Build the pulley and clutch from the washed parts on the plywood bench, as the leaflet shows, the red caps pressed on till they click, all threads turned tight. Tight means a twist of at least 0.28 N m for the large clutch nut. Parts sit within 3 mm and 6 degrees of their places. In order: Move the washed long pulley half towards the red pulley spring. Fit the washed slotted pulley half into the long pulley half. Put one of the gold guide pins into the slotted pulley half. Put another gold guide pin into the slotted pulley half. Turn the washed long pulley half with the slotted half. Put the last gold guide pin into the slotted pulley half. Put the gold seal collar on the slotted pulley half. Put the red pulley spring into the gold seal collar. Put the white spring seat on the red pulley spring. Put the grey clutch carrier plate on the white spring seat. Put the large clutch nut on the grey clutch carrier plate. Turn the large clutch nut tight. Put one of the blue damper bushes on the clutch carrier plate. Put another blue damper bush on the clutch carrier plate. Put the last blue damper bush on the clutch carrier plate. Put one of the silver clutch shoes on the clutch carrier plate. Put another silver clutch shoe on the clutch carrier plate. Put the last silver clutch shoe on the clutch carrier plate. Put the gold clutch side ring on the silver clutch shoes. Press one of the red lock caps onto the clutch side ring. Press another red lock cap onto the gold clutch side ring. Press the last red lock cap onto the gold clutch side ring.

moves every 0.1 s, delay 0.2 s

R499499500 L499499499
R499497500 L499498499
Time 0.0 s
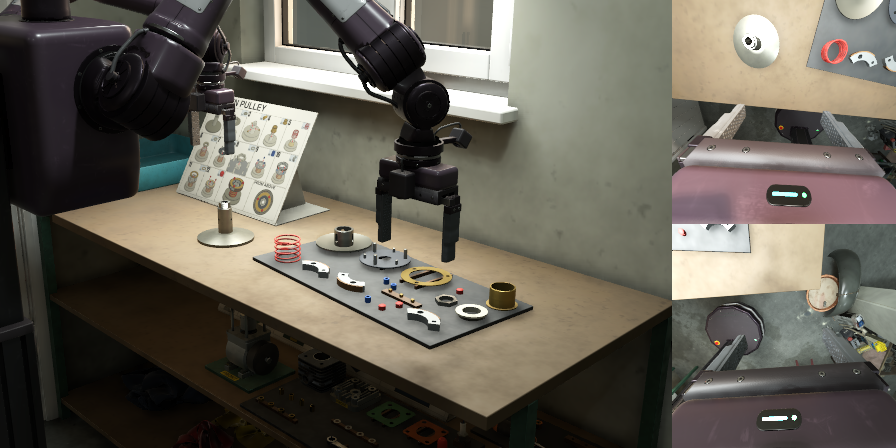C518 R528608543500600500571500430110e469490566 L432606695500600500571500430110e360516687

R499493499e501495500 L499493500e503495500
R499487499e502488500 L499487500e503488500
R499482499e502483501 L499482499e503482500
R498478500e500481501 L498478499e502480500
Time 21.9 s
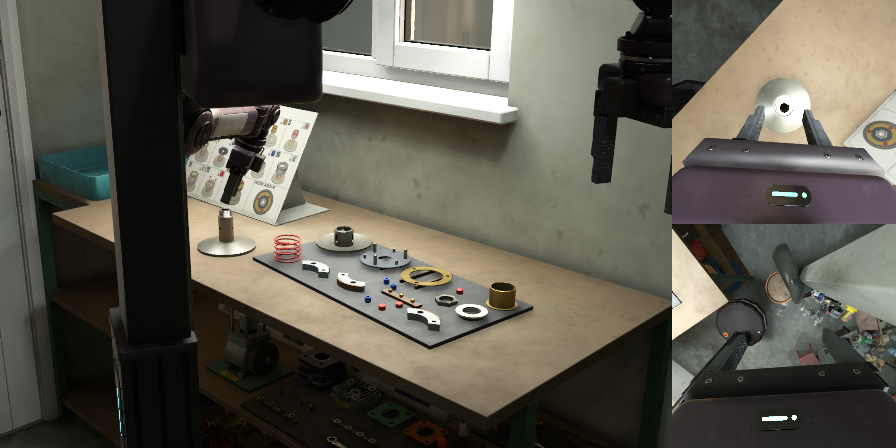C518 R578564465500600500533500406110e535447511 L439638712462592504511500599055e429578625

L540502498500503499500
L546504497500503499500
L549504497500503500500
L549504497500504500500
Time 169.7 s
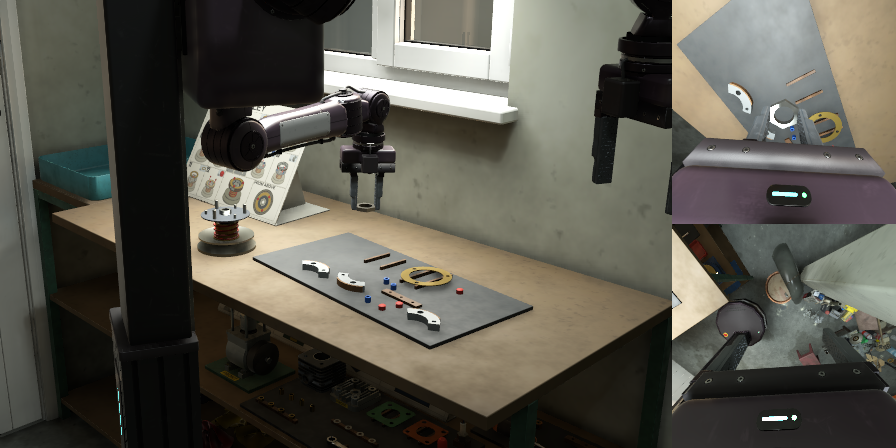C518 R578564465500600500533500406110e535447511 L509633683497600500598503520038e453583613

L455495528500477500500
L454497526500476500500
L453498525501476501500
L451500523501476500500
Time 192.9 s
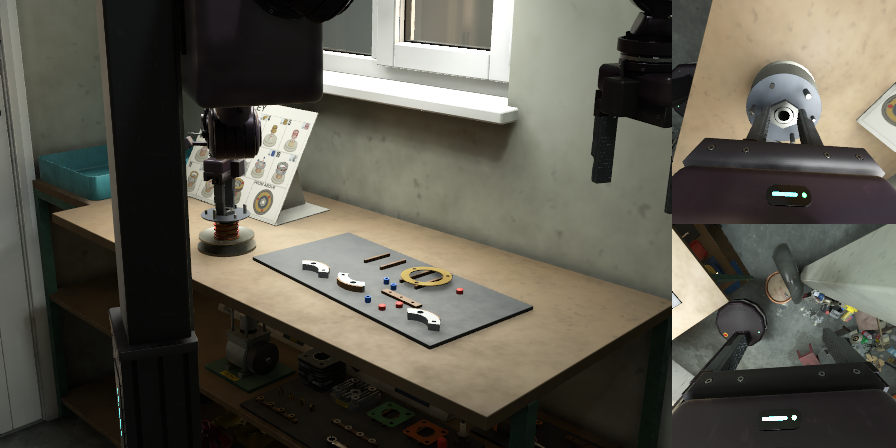C518 R578564465500600500533500406110e535447511 L435647713500600500552500586038e452582625

L499499499500557499500
L499499499500557499500
L499499499500557500500
L499499499500557500500
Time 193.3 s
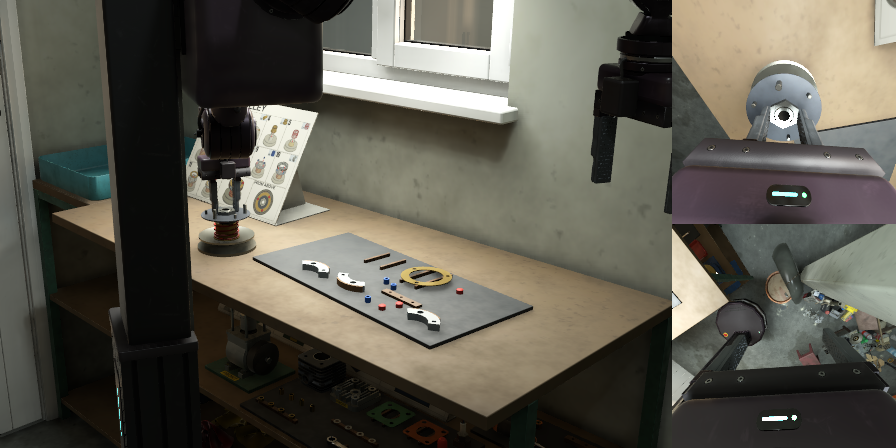C518 R578564465500600500533500406110e535447511 L435647713500600500599500515038e449581626

L499499499500557500500e487497510
L499499499500557500500
L499499500500557500500
L498499500500557500500
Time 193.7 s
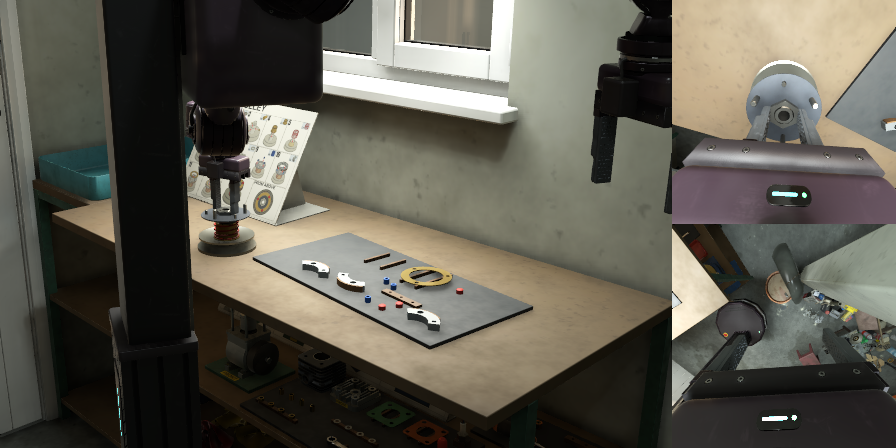C518 R578564465500600500533500406110e535447511 L436647713500600500575500434038e444580629

L498499500500557500500
L498499500500557500500
L498499500500557500500
L498499500500557500500
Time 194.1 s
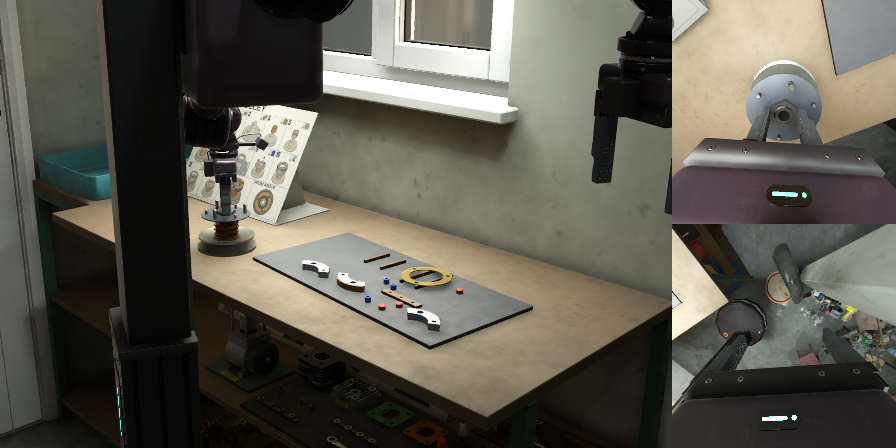C518 R578564465500600500533500406110e535447511 L436647713500600500498500400038e435577634

L499499500500557500500
L499499500500557500500e476485510
L499499500500557500500
L499499500500557500500e480485509
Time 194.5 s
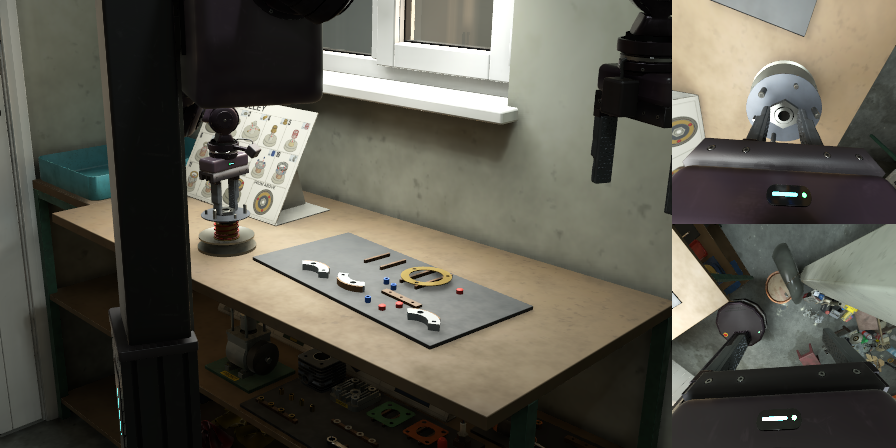C518 R578564465500600500533500406110e535447511 L436647713500600500422500437038e423571639

L499499501500557500500
L499499501500557500500
L499499501501557500500e484483510
L499499500500544500514
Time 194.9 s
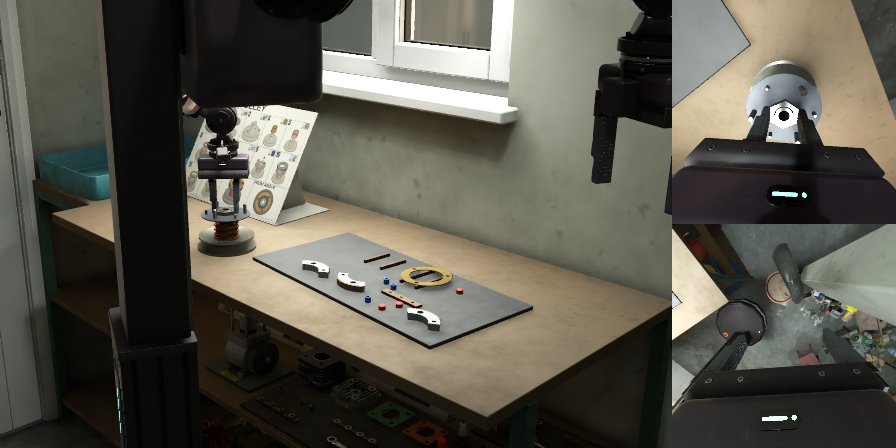C518 R578564465500600500533500406110e535447511 L436647713500600500402500519038e414563643

L499499500500521500500
hold
hold
hold
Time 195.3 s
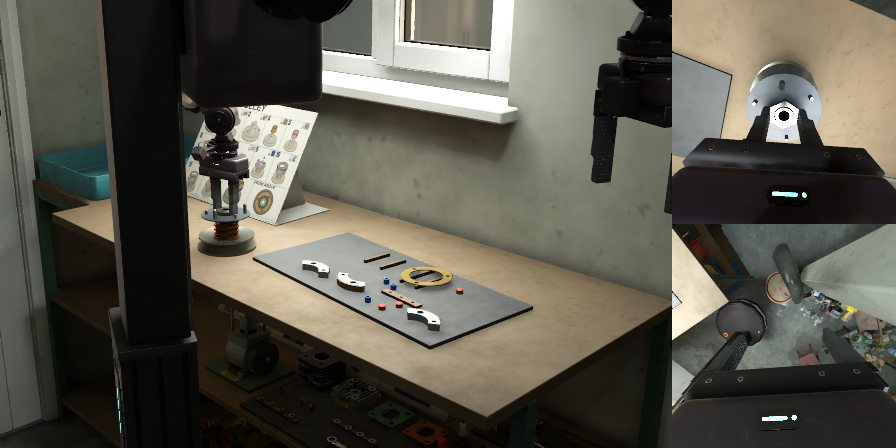C518 R578564465500600500533500406110e535447511 L435647713500600500418500557042e411560645

hold
L499499499501487500500
L499499499501464500500e511513493
L500499499500448500500
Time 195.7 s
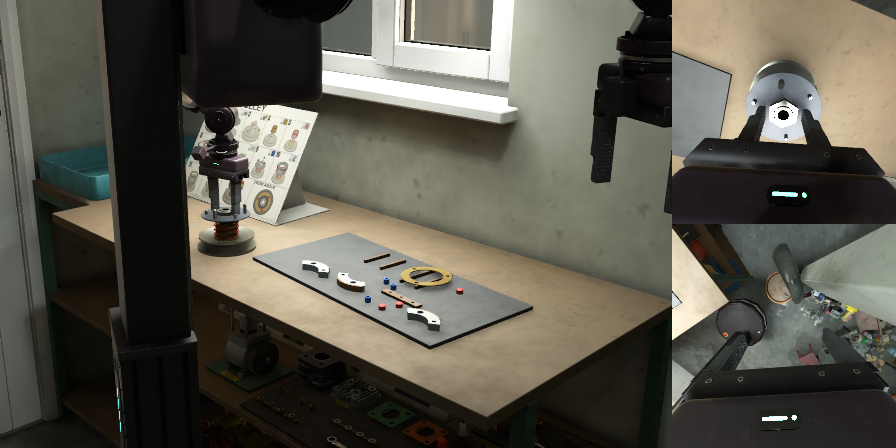C518 R578564465500600500533500406110e535447511 L435647713500600500413500550052e411561645

L500500499500443500500
L500499499500443500500e520517491
L499499499500443500500
L499500499500443500500e523516491
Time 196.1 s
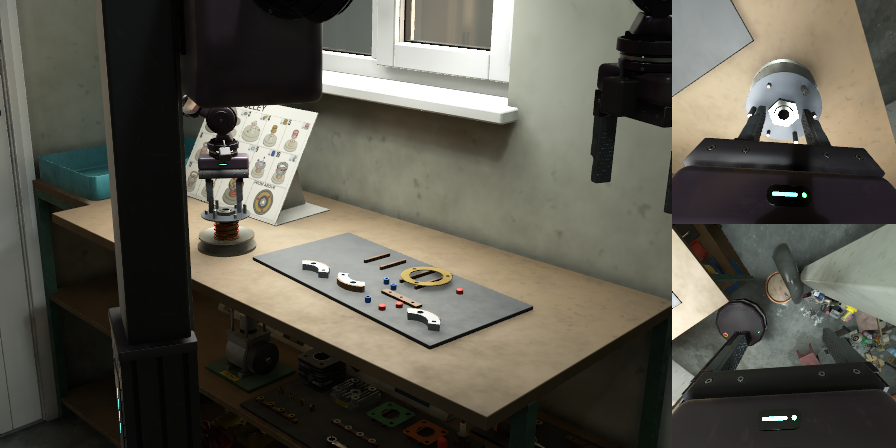C518 R578564465500600500533500406110e535447511 L435647714500600500405500470052e419568641

L499500499500443500500
L500500498500443500500
L500499499500443500500e528514490
L500499499500443500500
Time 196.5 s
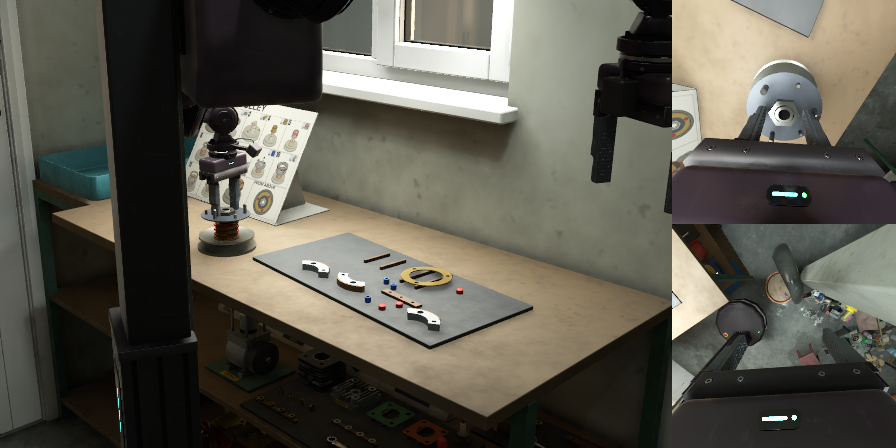C518 R578564465500600500533500406110e535447511 L435647713500600500462500408052e429574637

L500499499500443500500
L499499500500443501500
L499499499500444501500
L499499499500444500500
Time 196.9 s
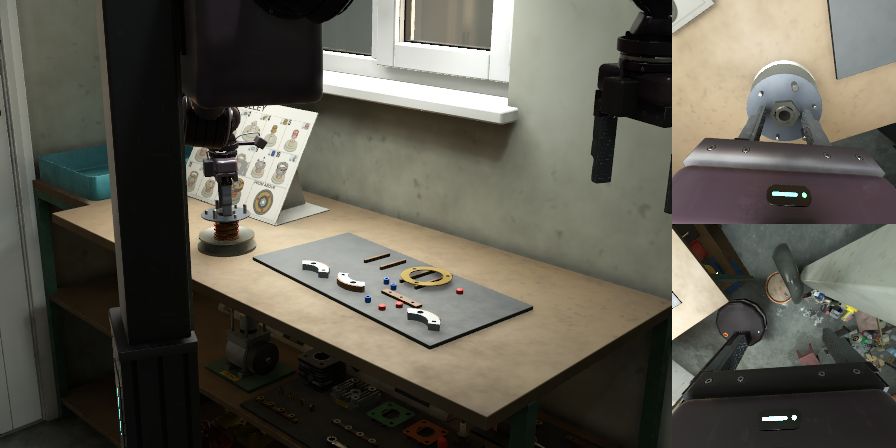C518 R578564465500600500533500406110e535447511 L435647713500600500547500412052e440579632

L499499499500443500500
L499499500500444500500
L500500500500444500500
L499500500500443501500
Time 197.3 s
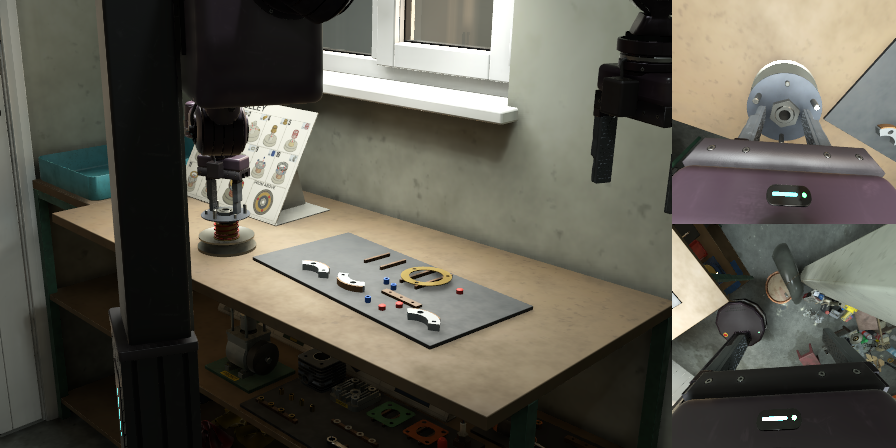C518 R578564465500600500533500406110e535447511 L435647713501600500598499479052e447581628

L499499499500443501500
L499499499501444500500
L499500499500444500500
L499499500500443500500
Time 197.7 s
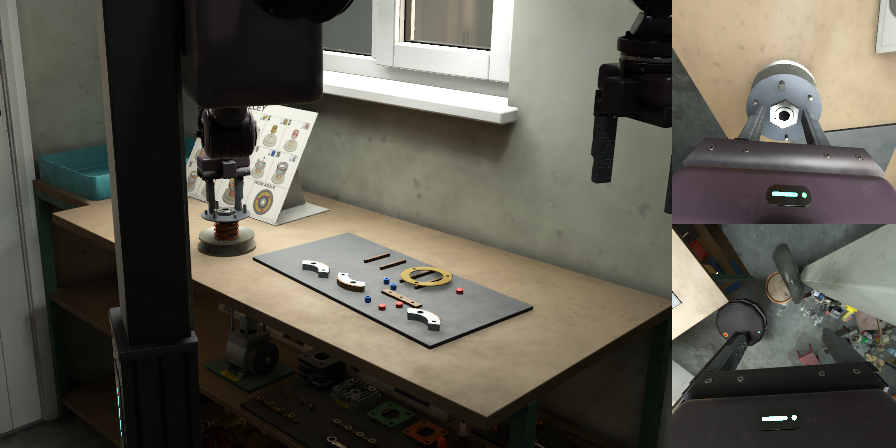C518 R578564465500600500533500406110e535447511 L435647713500600500579500561052e451582625

L500499500500443500500
L499500499500456500500
L499500499500480501500
L499499500
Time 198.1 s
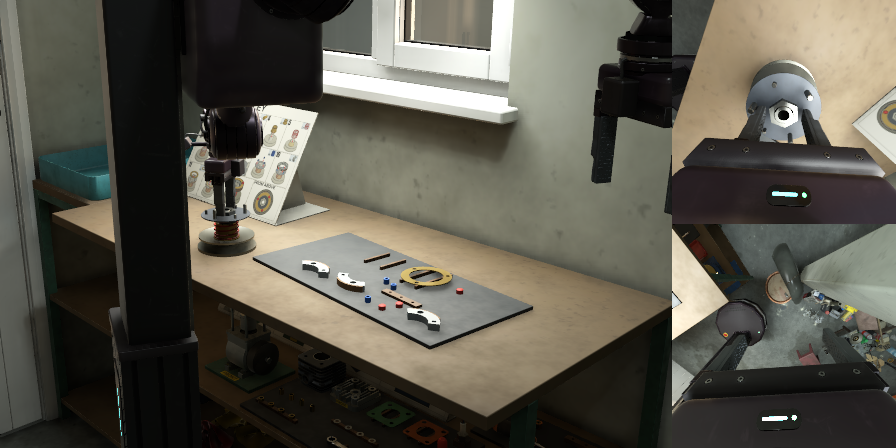C518 R578564465500600500533500406110e535447511 L436647713501600500512500599052e453582626

L499499500500500500500
hold
L499499499500501500460
L499499499500501500460
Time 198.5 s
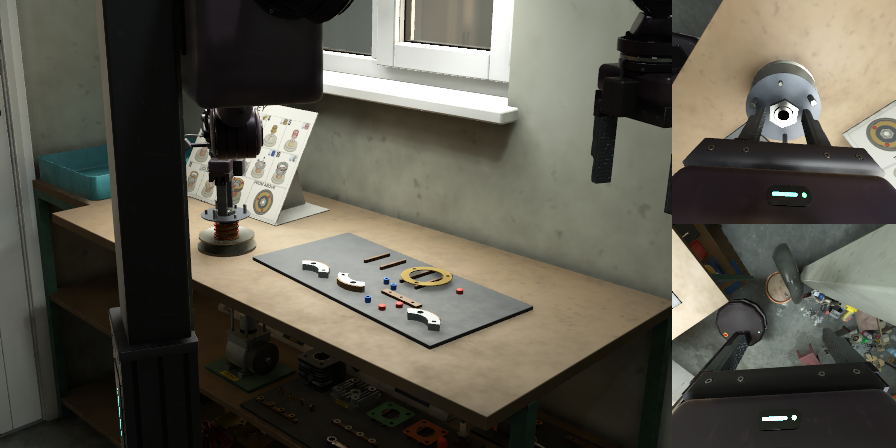C518 R578564465500600500533500406110e535447511 L436647713500600500507500600052e453582626

L499500499500500500460
L499500499500500500460
L499500500500500500462
hold
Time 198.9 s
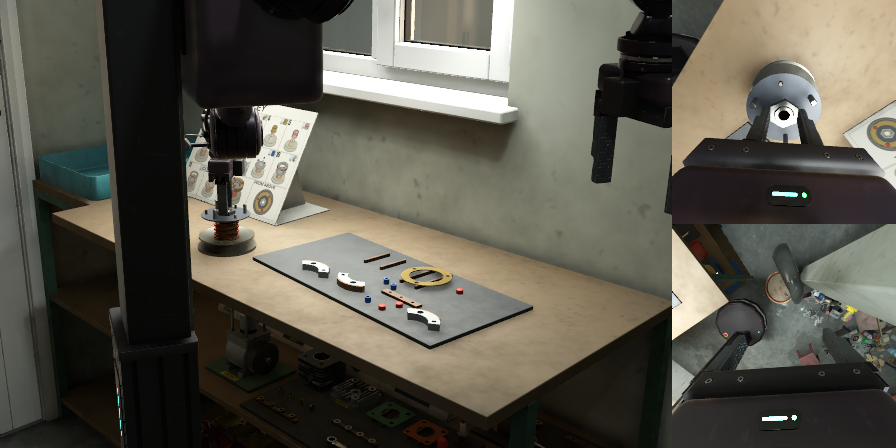C518 R578564465500600500533500406110e535447511 L435646713500600500508500600038e453582626

L499500500500512500500
L499500500500534500500
L499500500500548500500
L499500500500552500500
L499500500500553500500
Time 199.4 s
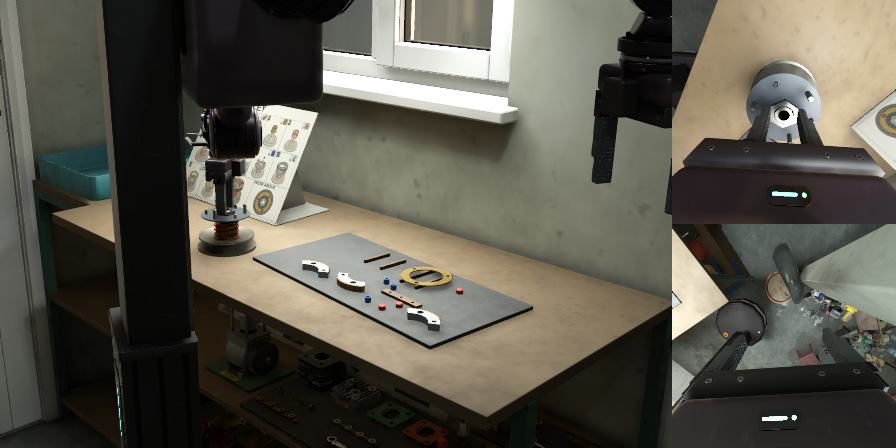C518 R578564465500600500533500406110e535447511 L435647713500600500540500592038e452582625

L499500500500553500500
L499500500500553500500
L499500500500553500500
L499500499500553500500
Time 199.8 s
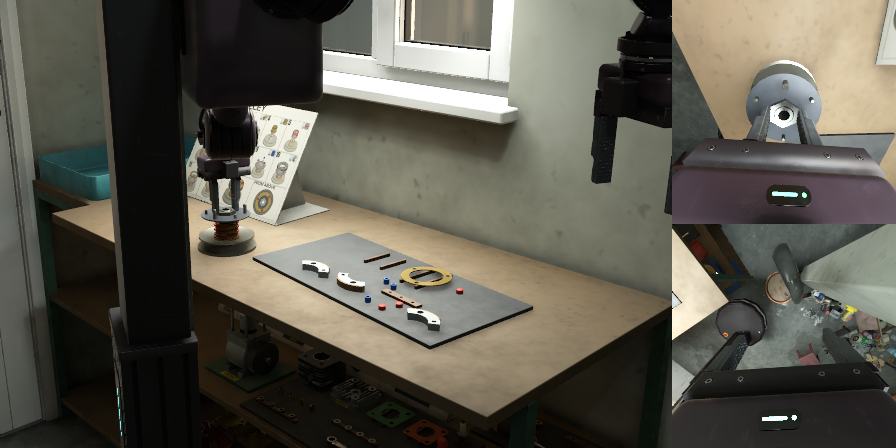C518 R578564465500600500533500406110e535447511 L436647713500600500594500534038e449582626

L499500499500553500500e488497508
L499500500500553500500
L499500500500553500500
L499500500500553500500
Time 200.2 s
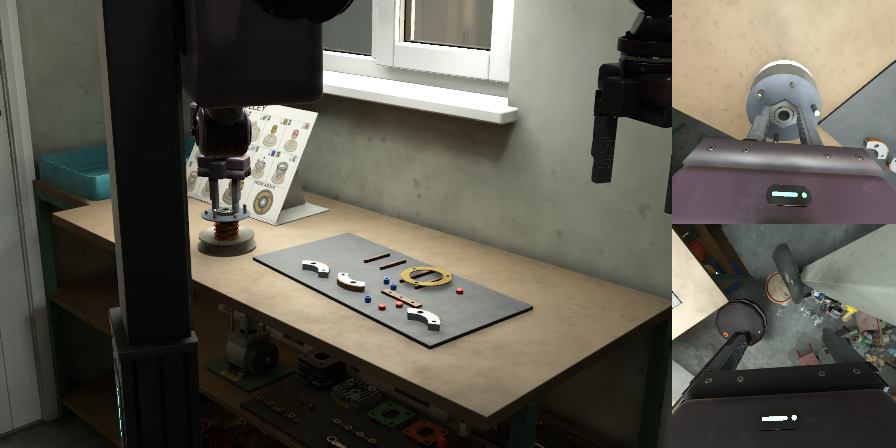C518 R578564465500600500533500406110e535447511 L436647713500600500590500455038e445581629

L498500500500553500500
L498500500500553500500
L498501500500553500500
L499501500500553500500
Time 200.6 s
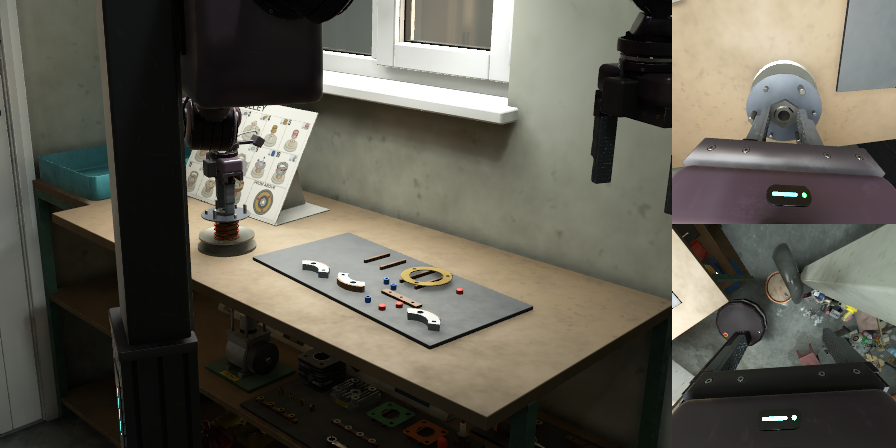C518 R578564465500600500533500406110e535447511 L436647713500600500529500404038e438578633

L499501500500553500500
L499501500500552500500
L498501500500552500500e477487508
L498501500500553500500
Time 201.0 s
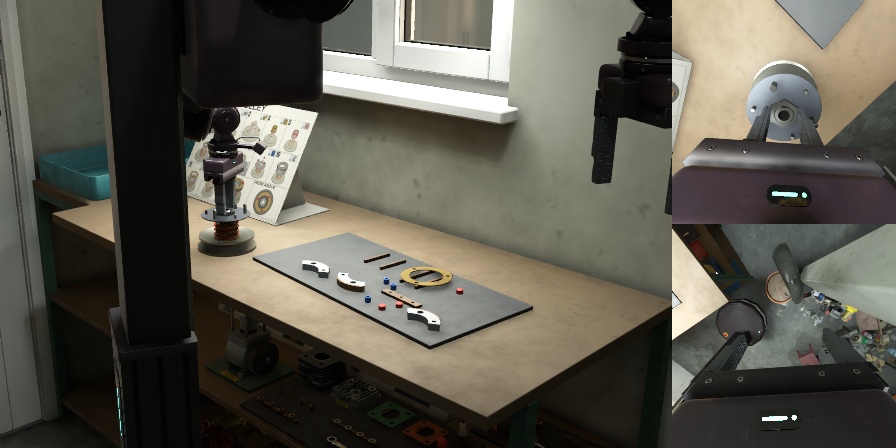C518 R578564464500600500533500406110e535447511 L436647713500600500451500413038e426572638

L499503500500553500500
L499504500500548500500e484487507
L499504500500541500500e489490505
L499505500500532500500
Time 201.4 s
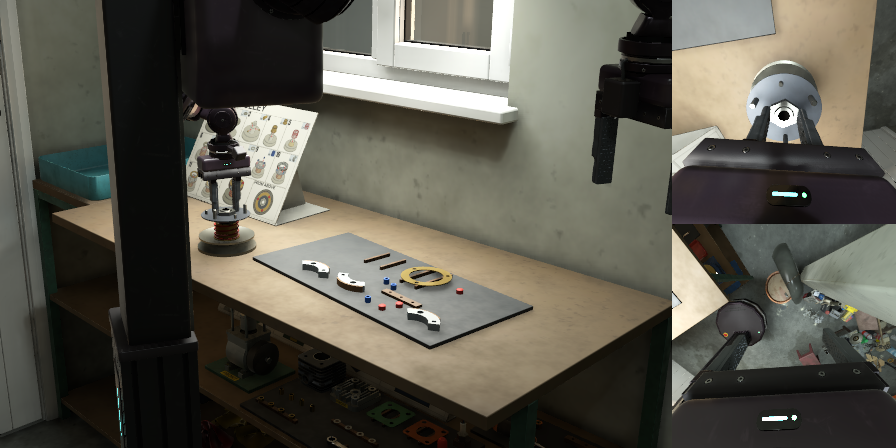C518 R578564464500600500533500406110e535447511 L436647713500600500403500474038e417566642

L499505500500524500500
L499505500501518500500
L499504499500513500500
L498504499500508500500
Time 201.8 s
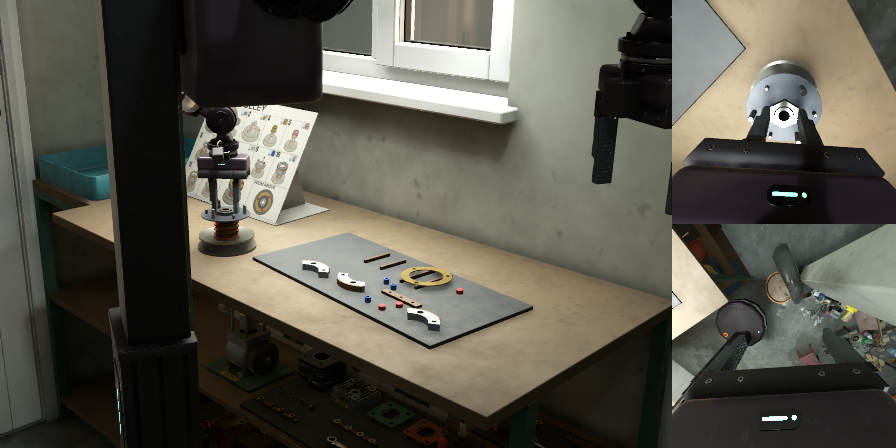C518 R578564464500600500533500406110e535447511 L436647713500600500401500516038e414563643

hold
hold
L499501499
L499499499500501500514
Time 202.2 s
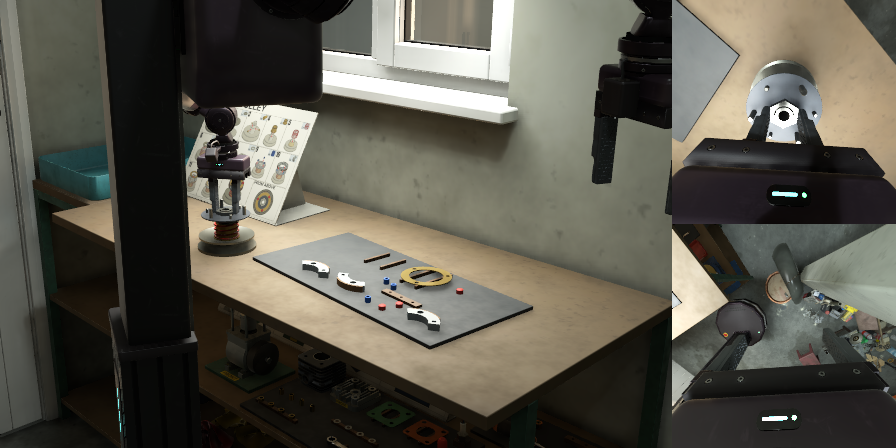C518 R578564464500600500533500406110e535447511 L436647713500600500403500524038e413563644

hold
hold
hold
hold
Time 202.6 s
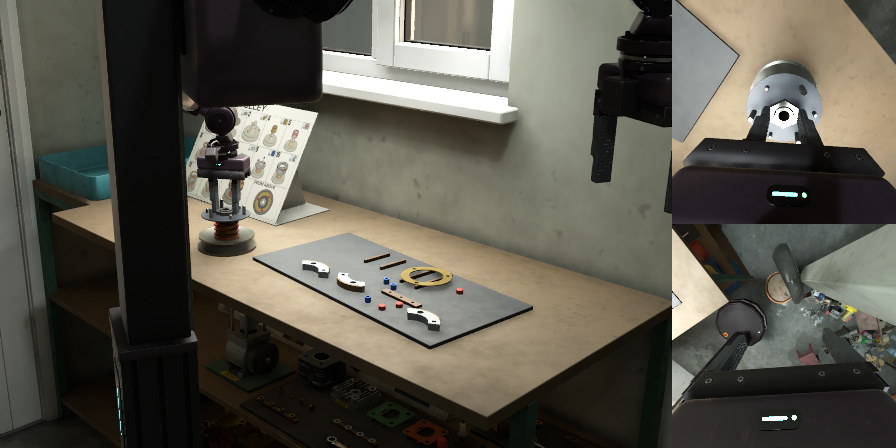C518 R578564465500600500533500406110e535447511 L435647713500600500403500524044e413562643

hold
L500499500500496500500
L500499500500477500500e508509496
L499499499500456500500
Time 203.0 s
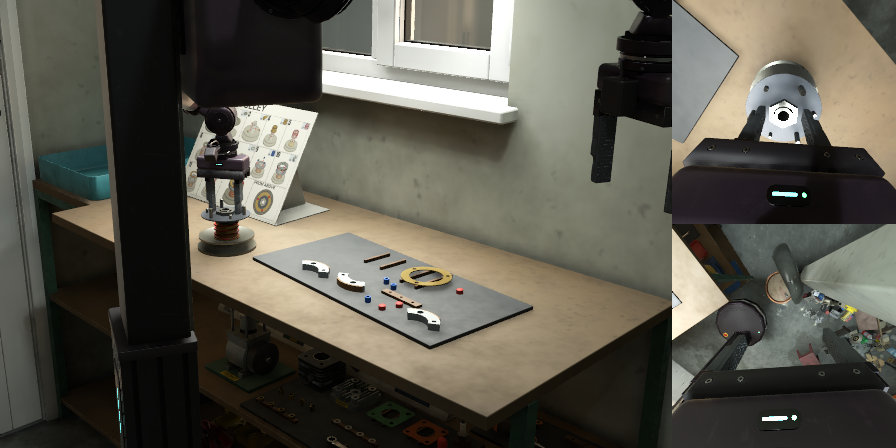C518 R578564465500600500533500406110e535447511 L435647713500600500403500524052e413562644

L499499498500447500500e518516491
L499499499500445500500
L500500498500445500500
L500499499500445500500e523515492
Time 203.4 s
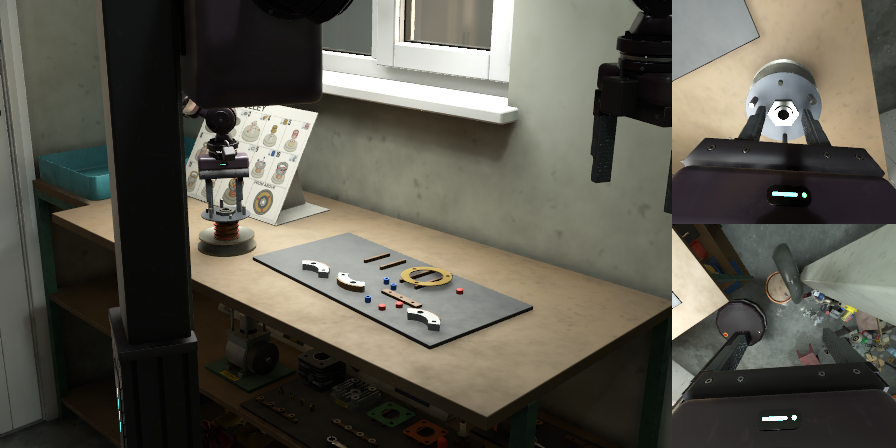C518 R578564465500600500533500406110e535447511 L435647713500600500408500460052e420569640

L499499499500446500500
L499499499500446500500
L499499500500445501500e528513490
L500499499500449500500
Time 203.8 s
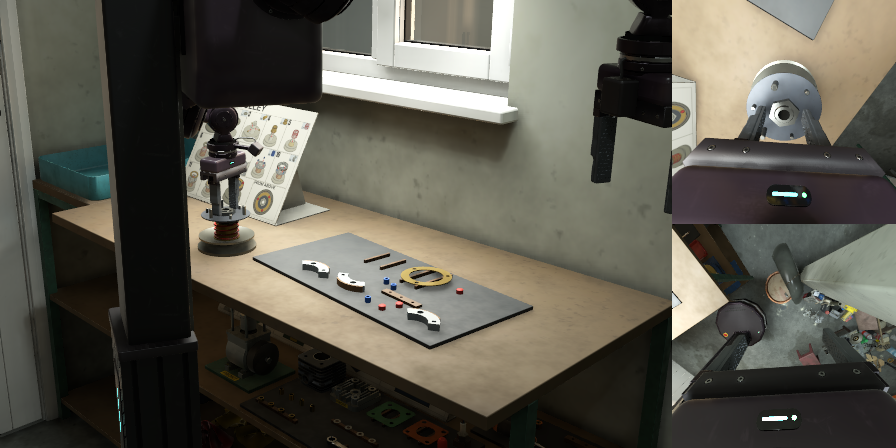C518 R578564465500600500533500406110e535447511 L435647713501600500468500405052e430575636

L500500498500469500500
L499499499500489501500
hold
L499500499500501500500
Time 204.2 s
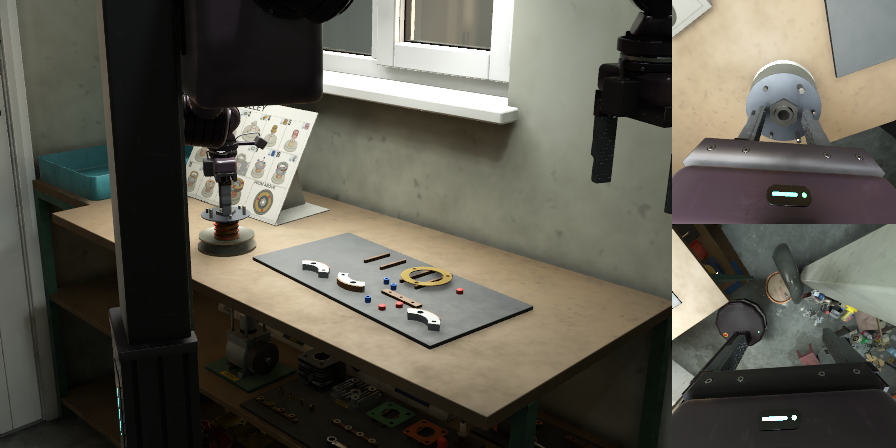C518 R578564465500600500533500406110e535447511 L435647713500600500527500404052e437578633

L499500499500501500460
L499499500500500500460
L500499500500500500460
hold
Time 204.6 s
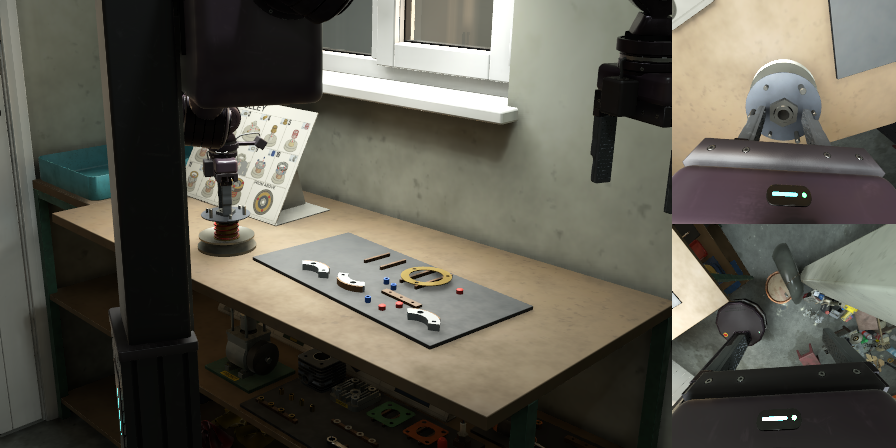C518 R578564465500600500533500406110e535447511 L435647713500600500527500404052e437578633

L499499499500500500460
L499499499500500500490
L499499499500505500490
L499499499500524500490
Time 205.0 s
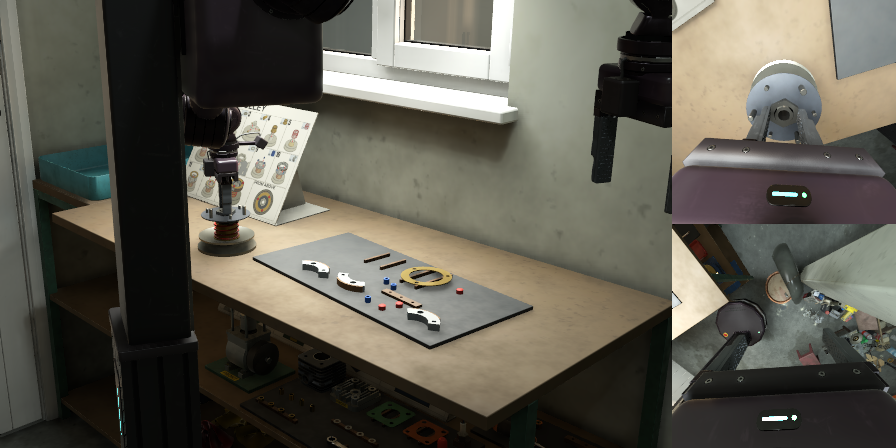C518 R578564465500600500533500406110e535447511 L435647713500600500528500404038e438578633

L499500499500545500500
L499500499500555499500
L499500499500557500500
L499499499499558500500e476485511
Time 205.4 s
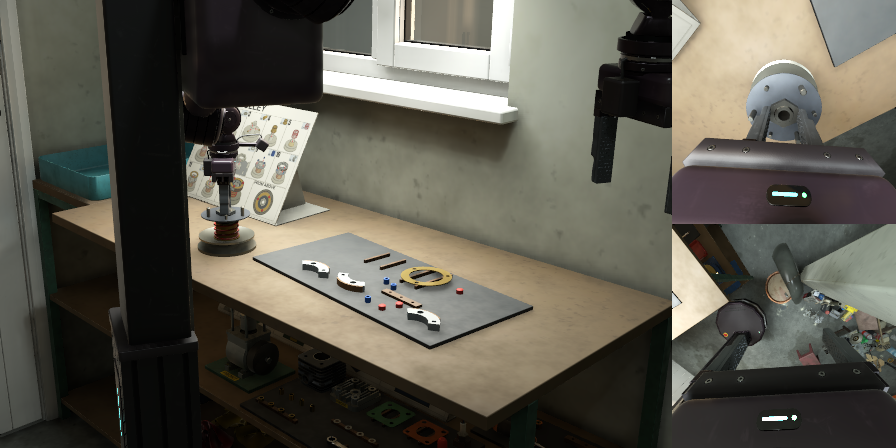C518 R578564465500600500533500406110e535447511 L435647714499600501485500401038e429575636

L499499498499558500500
L500500499500556500500
L500501499500554500500e483486509
L499502498500547500500
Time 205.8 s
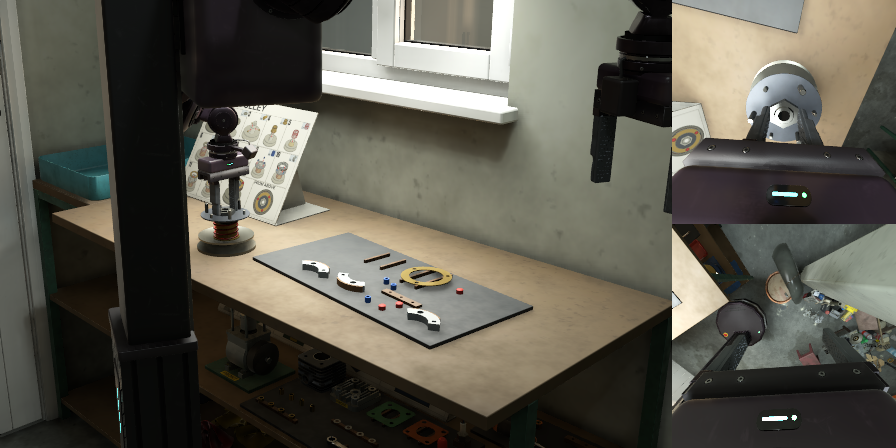C518 R578564465500600500533500406110e535447511 L435647714500600500416500446038e419568641

L499502499501539500500
L499501499500529500500
L499501499500522500500
L499501499500515500500
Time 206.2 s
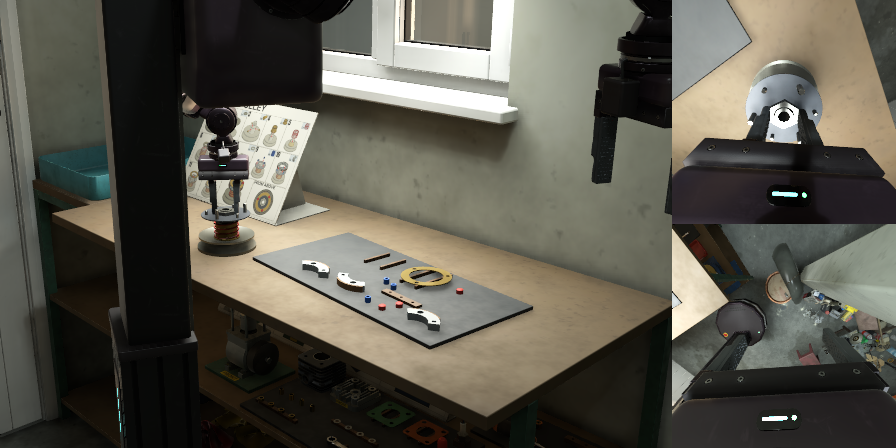C518 R578564465500600500533500406110e535447511 L435648713500600500400500505038e414563643

L499501499500509500500
L499501499500505500500
hold
hold
